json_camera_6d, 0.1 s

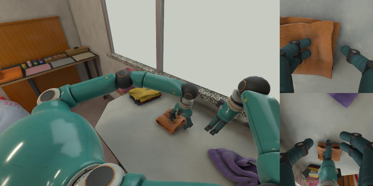R 310 133 590, -9 62 78, -69 53 -50, 49, tips 0 -33 145, 12 32 146, -12 33 146. L 212 159 755, 1 71 71, 66 53 -54, 56, tips 0 37 145, 12 -36 147, -12 -36 146. Base. Camera 598, -8 -83 -56
{"right": {"position": [0.310, 0.133, 0.590], "rotation": [0.718, 0.580, -0.385, -0.690, 0.526, -0.496], "gripper": 0.049, "thumb": [0.000, -0.033, 0.145], "index": [0.012, 0.032, 0.146], "middle": [-0.012, 0.033, 0.146]}, "left": {"position": [0.212, 0.159, 0.755], "rotation": [0.755, -0.468, 0.459, 0.656, 0.528, -0.540], "gripper": 0.056, "thumb": [0.000, 0.037, 0.145], "index": [0.012, -0.036, 0.147], "middle": [-0.012, -0.036, 0.146]}, "base": [0.000, 0.000, 0.000]}

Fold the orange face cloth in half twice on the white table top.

{"right": {"position": [0.310, 0.133, 0.590], "rotation": [0.718, 0.580, -0.385, -0.690, 0.526, -0.496], "gripper": 0.049, "thumb": [0.000, -0.033, 0.145], "index": [0.012, 0.032, 0.146], "middle": [-0.012, 0.033, 0.147]}, "left": {"position": [0.210, 0.160, 0.758], "rotation": [0.752, -0.486, 0.446, 0.659, 0.559, -0.503], "gripper": 0.051, "thumb": [0.000, 0.032, 0.145], "index": [0.012, -0.032, 0.146], "middle": [-0.012, -0.033, 0.146]}, "base": [0.000, 0.000, 0.000]}
